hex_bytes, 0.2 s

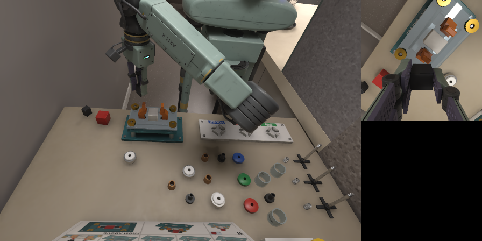R -95 365 477, -1 100 -1, 64 0 -77, 27. Base. Camera 571, 7 73 68, 100 -9 0

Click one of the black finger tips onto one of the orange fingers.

94688472480F801B70D36800800800
